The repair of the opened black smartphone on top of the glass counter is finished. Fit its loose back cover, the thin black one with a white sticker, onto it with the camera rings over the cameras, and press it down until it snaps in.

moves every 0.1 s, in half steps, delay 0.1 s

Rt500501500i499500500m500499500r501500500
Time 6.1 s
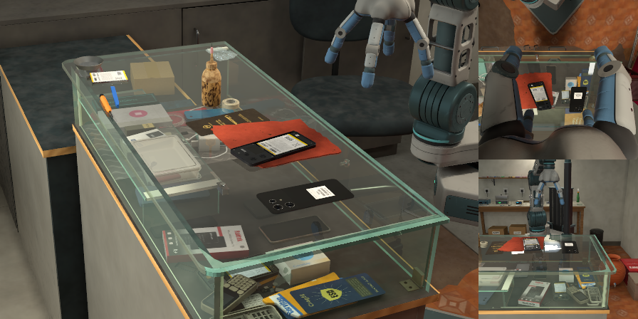C528 R569630603500600500464500407160t500407658i593500658m500593658r407500658e612602647

R495504490497514501500t500512500i488500500m500488500r512500500
R485510473492534503500
R475518449487562506500t500511499i489500499m500489499r511500499
R465524431482586508500t500511499i490500499m500490499r510500499
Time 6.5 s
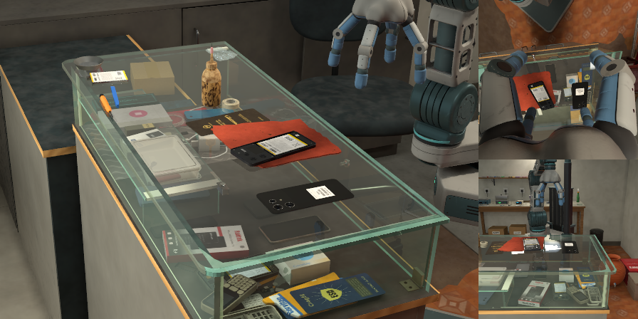C528 R567631599498600497449496414145t500418658i583500658m500583658r417500658e612602646

R457530423476600506500t500512500i489500500m500489500r511500500
R454532424473606504500t500513500i488500500m500488500r512500500
R454532431471606504500t500506500i488500500m500488500r512500500
R454532435469604503500t500505500i495500500m500495500r505500500
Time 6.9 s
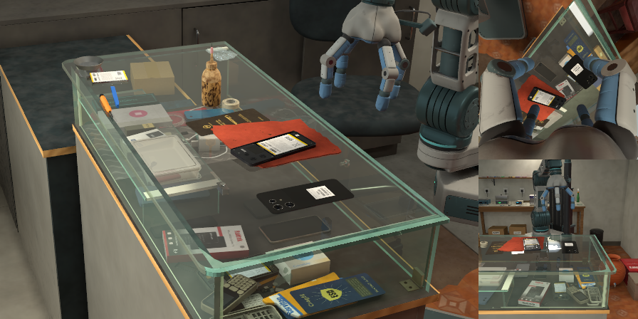C528 R558637584488598485406484471118t500433657i570500658m500570658r430500658e613602639

R454534441467604502500t500503500i495500500m500495500r505500500e493502495
R451534449465604502500t500511500i487500500m500487500r513500500e490502505
R455532450461602500500t500502500i497500500m500497500r503500500
R456532453459598501500t500499500i501500500m500501500r499500500
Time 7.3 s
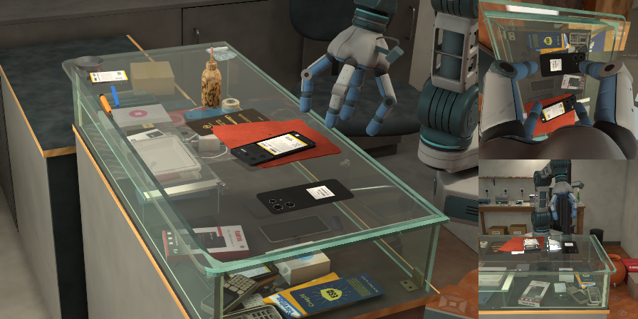C528 R546645570471593477418488555099t500441657i559500658m500559658r441500658e612603636

R457534462455596500500
R458534464452594501500t500498500
R460532472448590501500
R463532475448586501500
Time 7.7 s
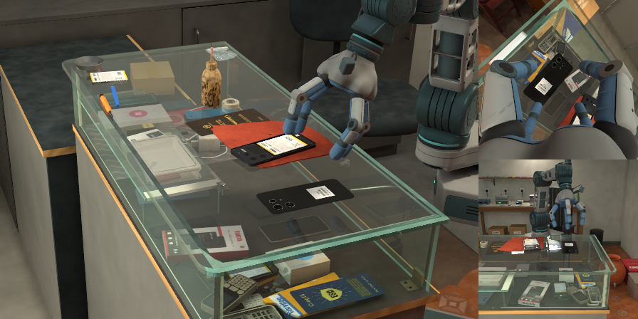C528 R537652563454584473472514595107t500437657i563500658m500563658r437500658e611603635

R468526483452574501500
R475522486459558501500
R484516492469540503500
R489510496480526503500
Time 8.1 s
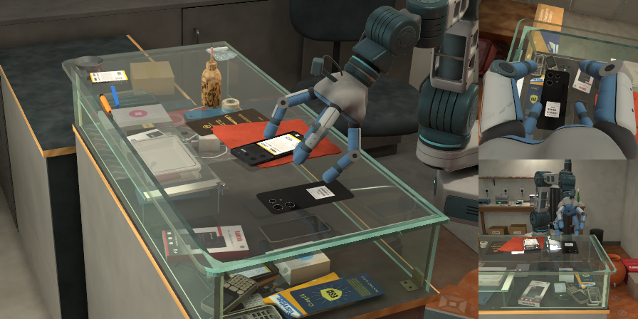C528 R531657560441576473514542590107t500437657i563500658m500563658r437500658e611604633

R494504498489514502500
R498502499494506500500
R500500500498502499500
hold
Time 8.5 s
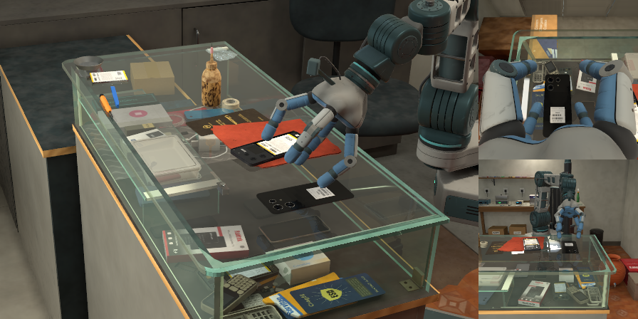C528 R530657559439574473520547586107t500437657i563500658m500563658r437500658e612604633

hold
hold
R500502500
R497510497
R493520495
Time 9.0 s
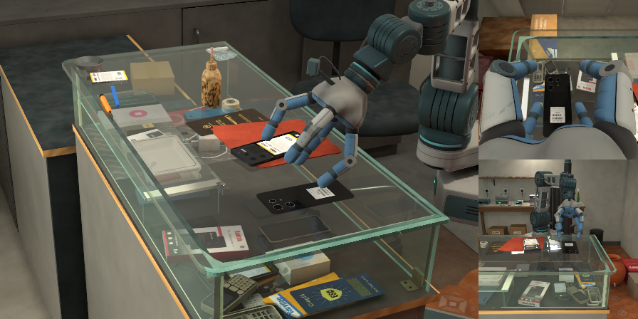C528 R530658559439574473520547586107t500437657i563500658m500563658r437500658e611604633

R490532494
R491540495
R495536496
R498526499
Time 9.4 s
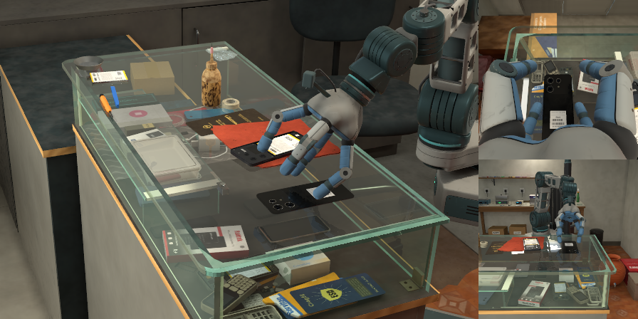C528 R528664558439575473520547586107t500437657i563500658m500563658r437500658e610604631

R498516499
R500510500t500506500i494500500m500494500r506500500
R502510501t500512500i488500500m500488500r512500500
R502512501t500512500i488500500m500488500r512500500
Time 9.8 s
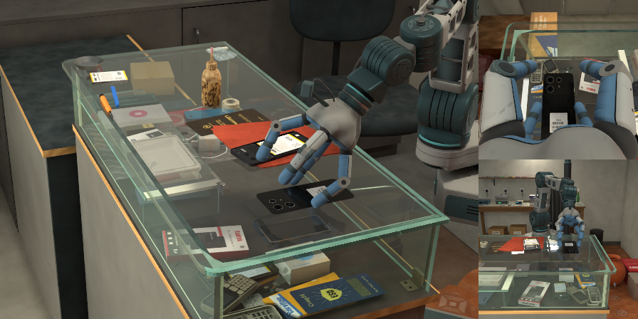C528 R528667558439574473520547586104t500438657i562500658m500561657r438500657e609604630

R502508501t500511500i488500500m500489500r511500500
R504506501t500501500i498500500m500497500r503500500
R504508501t500498500
R504510501
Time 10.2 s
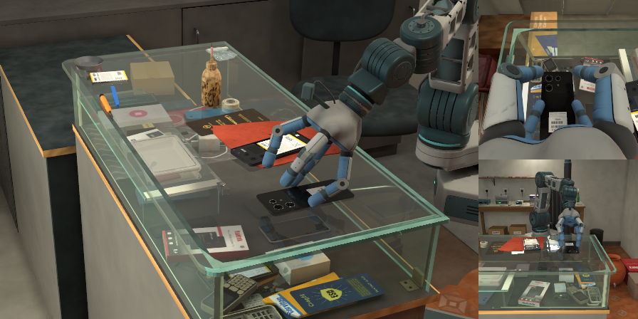C528 R528668558439574473520547586085t500450658i550500658m500554658r446500658e609604631

R506510502
R506512502
hold
hold
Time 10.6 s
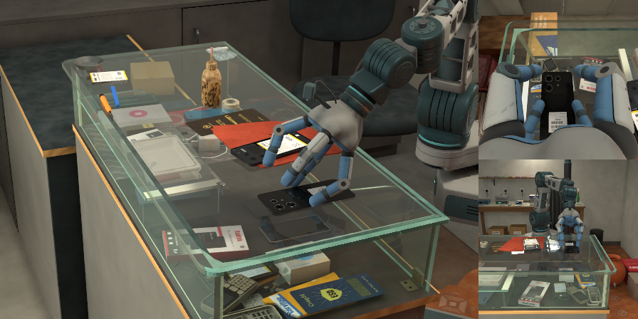C528 R529668558439574473520548586085t500448657i552500658m500553657r447500657e610604631

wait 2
Rm500499500
hold
R501502503
R501496503
R500486500r501500500
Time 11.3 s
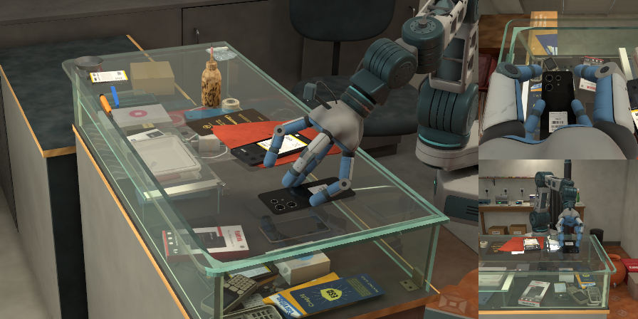C528 R529668558439575473520547586085t500448657i552500658m500552657r448500657e610604631

R500474500
R500470500
R500470500
R500476500
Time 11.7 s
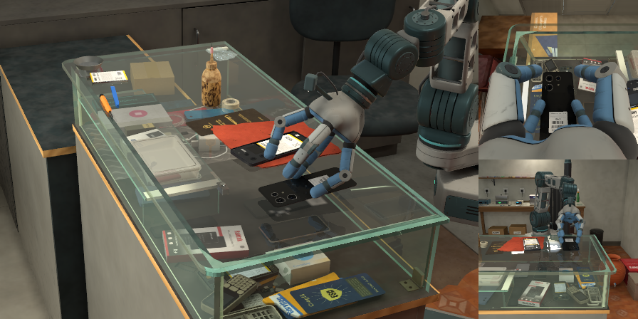C528 R529663558439575473520547586085t500448657i552500658m500552657r447500657e610604632

R500480500
hold
R500496500
hold
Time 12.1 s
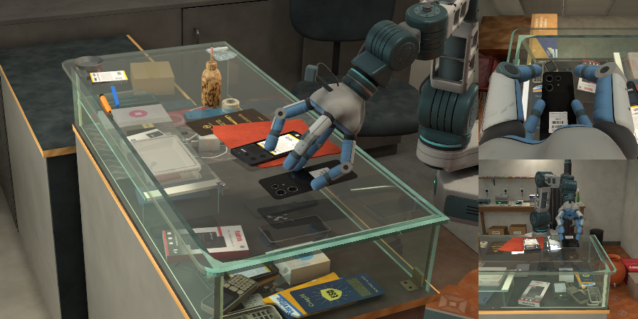C528 R529660558439575473520547586085t500448657i552500658m500553657r447500657e611604632

hold
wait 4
R502496518499498502500
R503492537499494502500
R504486562499492504500
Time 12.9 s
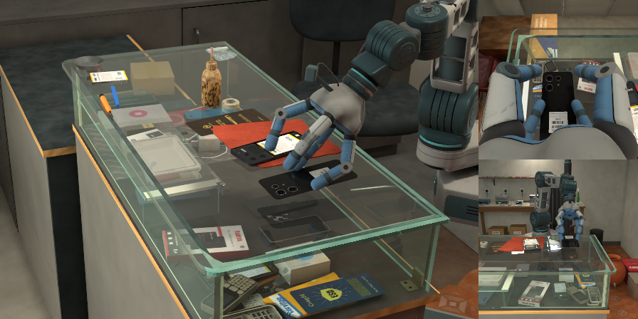C528 R529660560439574472518547586085t500448657i552500658m500553657r447500657e612603636

R506486578499490504500
R507490586499488504500
R507494593499488502500
R506500595499488502500
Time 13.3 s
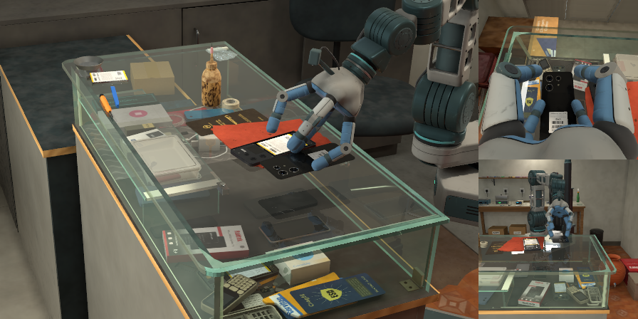C528 R531657576438572467510549587085t500448657i552500658m500553657r447500657e617602654

R507506593499488504500
R508508585499488504500
R507510571497490501500
R504510555
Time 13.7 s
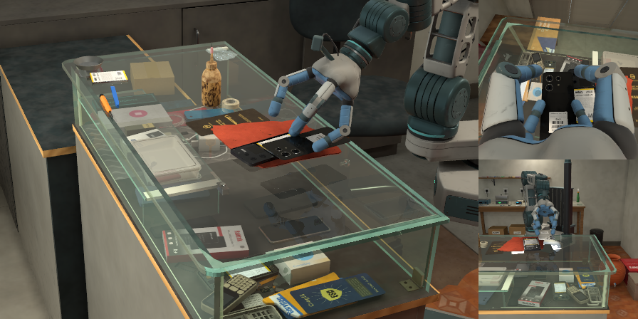C528 R533658595439569461501550587086t500448657i552500658m500553657r447500657e624604671

R502510544500498500500
R503508531
R503506520
R500502511
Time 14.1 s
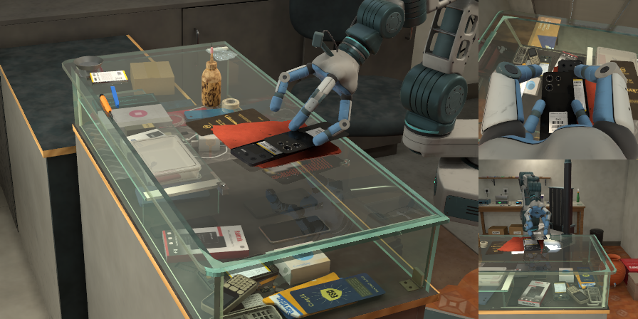C528 R533660603440569460500550586086t500448657i552500658m500553657r447500657e627605675

hold
hold
hold
hold
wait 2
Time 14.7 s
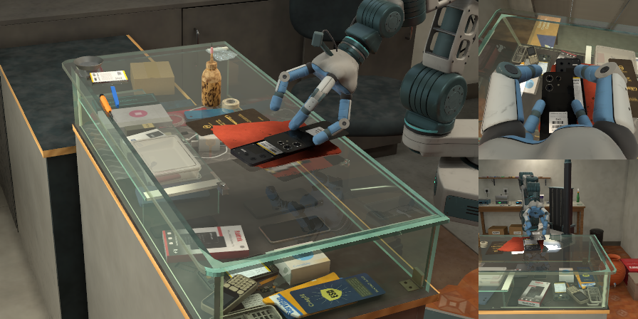C528 R533660604440569460500550586086t500448657i552500658m500553657r447500658e627605676

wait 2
R485500499
R468502499
R448506497
R438510495499500497500
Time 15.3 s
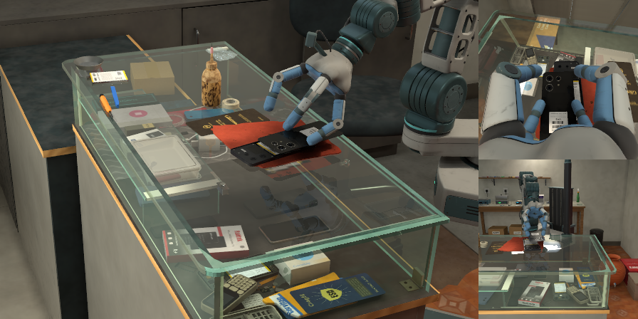C528 R529661603440569460500550587086t500448657i552500658m500553657r447500658e625604674

R442512495
R454514497
R473512498
R485512499
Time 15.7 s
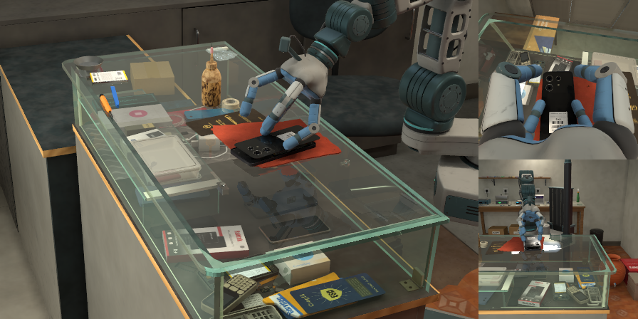C528 R518664602441570460501550586086t500448657i552500658m500553657r447500658e615602667

R494508500
R497506501
hold
hold
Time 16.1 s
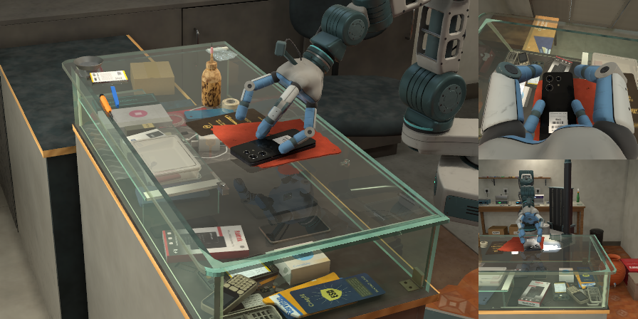C528 R517665602441570459500551586086t500448657i552500658m500553657r447500658e614602667

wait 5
Rt500499500i502500500m500499500r501500500
Rt500497500i503500500m500502500r498500500
Rt500496500i504500500m500503500r497500500
hold
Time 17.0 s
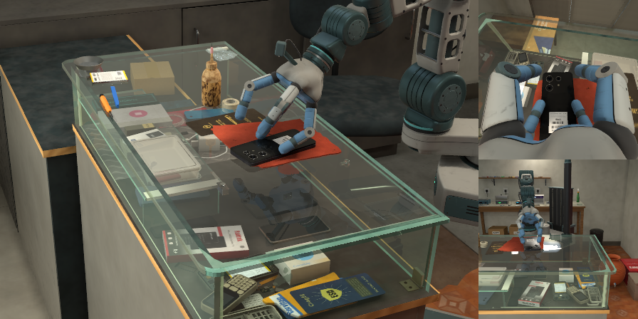C528 R517665602441570459500551586088t500446657i553500658m500553657r446500658e614602667

Rr497500500
Rt500498500i503500500m500503500r495500500
R500496500t500498500r495500500
R500492500r494500500
R503488499
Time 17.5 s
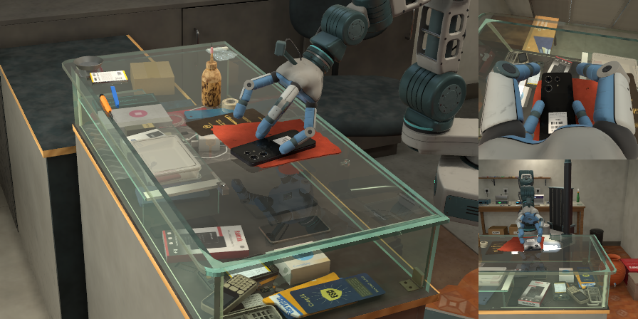C528 R517665602441570459500551586095t500443657i557500658m500557657r443500657e614602667

R502486501r499500500
R500488500r501500500
R498492499r502500500
R500496500
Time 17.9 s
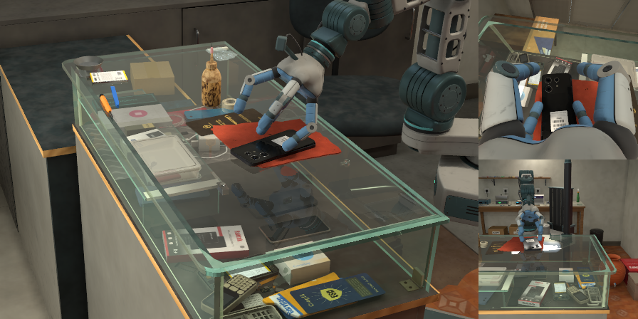C528 R517662602441570459500551586096t500442657i558500658m500557657r440500657e615602667

hold
hold
hold
R506498513497500497500t500506500i494500500m500494500r506500500
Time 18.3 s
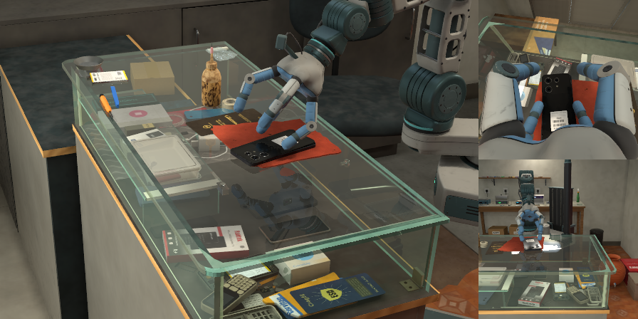C528 R517662602441570459500551586096t500442657i558500658m500557657r442500657e615602667

R515496527492498493500t500512500i488500500m500488500r512500500
R523496545486498486500r512500500
R530500555483498483500t500502500i496500500m500496500r504500500
R533504558486498486500t500502500i497500500m500497500r504500500
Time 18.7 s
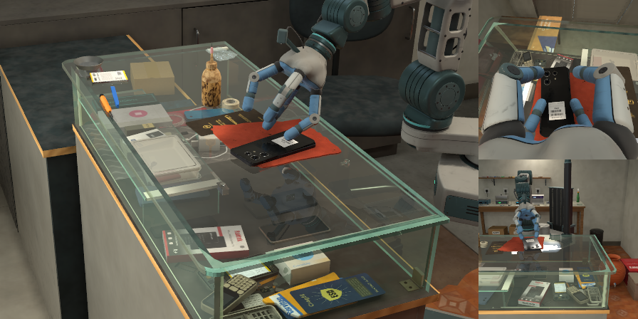C528 R521662610447571453504557582075t500453658i547500658m500547658r452500658e619602674

R533510553491498490500t500503499i496500499m500497499r503500499
R524518537496498494500t500501500i499500500m500499500r501500500
R514524518t500502500i496500500m500497500r503500500
R507522505t500500501i501500500m500500501r500500501
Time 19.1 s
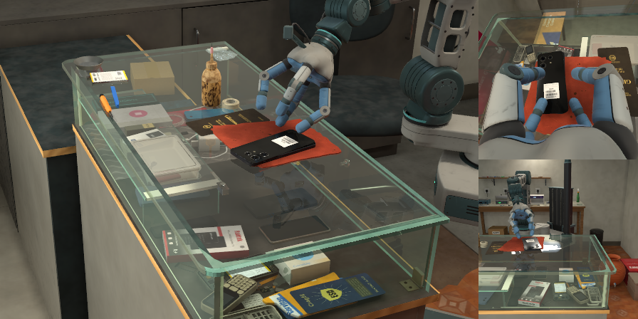C528 R526664618450570450506561579072t500454657i545500657m500546657r454500657e623602678

R504514501
R503508497i501500500m500501500r499500500
R504502495
R505500491
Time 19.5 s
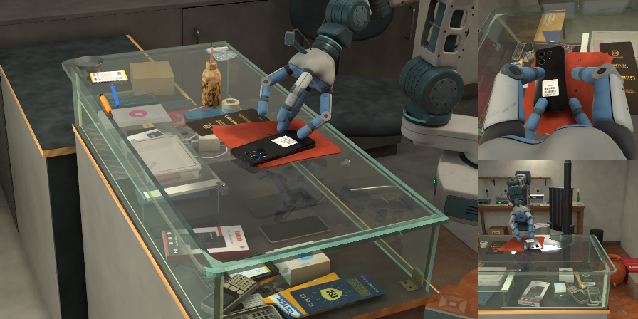C528 R528667618450571450506561579072t500455658i546500657m500545658r454500658e623603678

R505500493
R504500495
hold
hold
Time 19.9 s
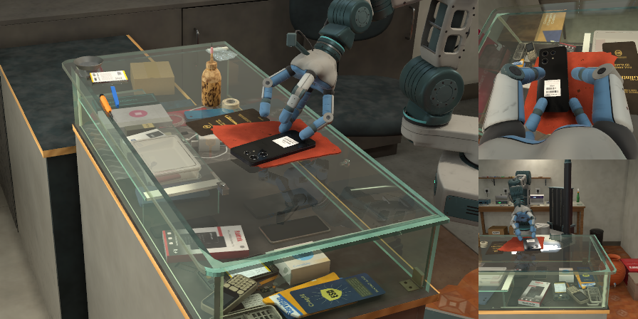C528 R528667617450571450506561579072t500455658i545500657m500546658r454500658e623603678

hold
R499496502
R497490501
R493480495
R488476487502500501500
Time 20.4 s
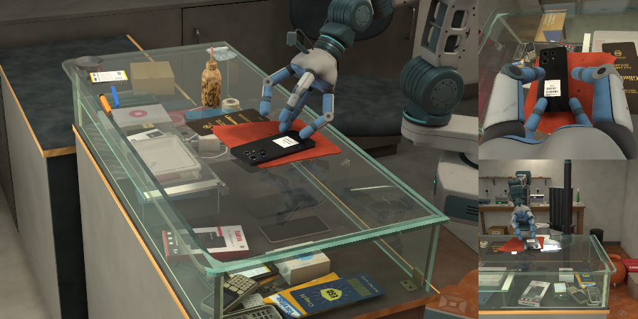C528 R528665617450571450506561579072t500455658i545500657m500546658r454500658e623603678

R477482465509500505500
R464490448515500510500
R465498446516500513500
R472504457513500511500
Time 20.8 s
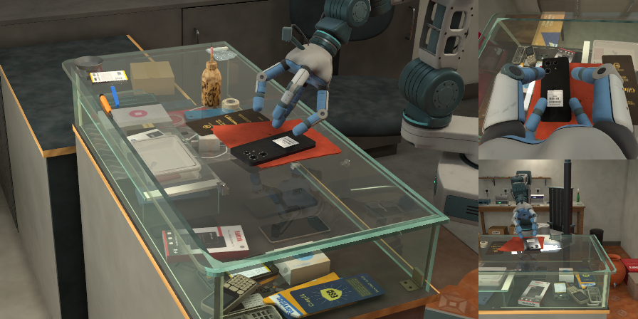C528 R522662609448572455503555584072t500455658i545500657m500546658r454500658e618602672

R480504473510502508500
R488504482506502507500
R494502489503500503500
R498500495
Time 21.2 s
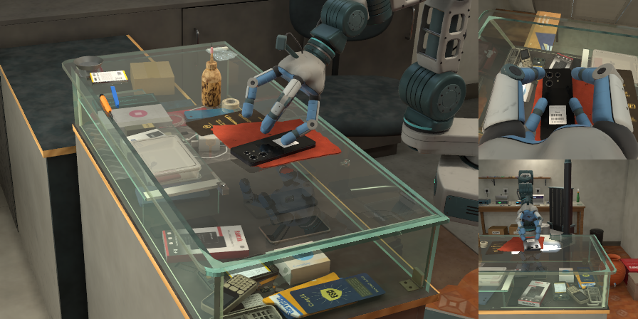C528 R518663604444572459501550587072t500455658i545500657m500546658r454500658e615602667

hold
hold
hold
R500510500
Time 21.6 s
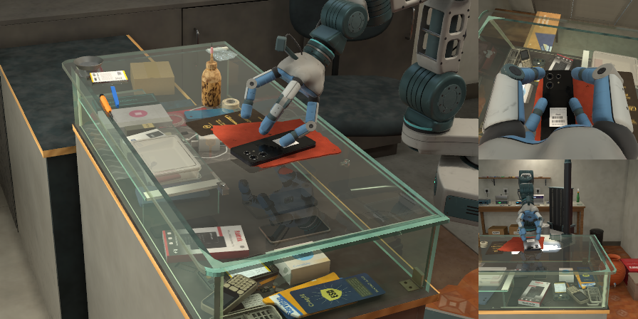C528 R518663603444572459501549587072t500455658i545500657m500546658r454500658e615602667

R500520500
R500522500
R500518500
R501520503502500501500
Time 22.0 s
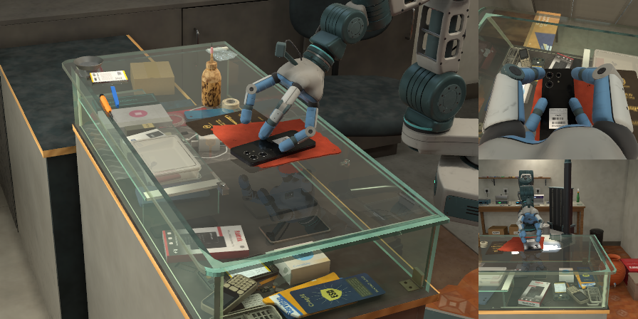C528 R518666603443572459500550587071t500455658i545500657m500545657r455500657e614602667

R499526502
R500530500
R500534500m500504501
R498536499m500505502r495500502
